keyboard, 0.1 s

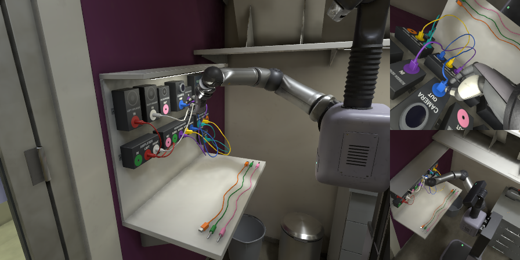R -34 186 936, -71 17 69, 26 97 3, 4, tips 14 27 104, 13 52 105, 5 37 59, -9 35 52. Base. Camera 534, -1 30 96, 100 4 0

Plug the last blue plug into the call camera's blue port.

> d3 f1 s9 z7 thumb 0 1 1 middle 0 0 3
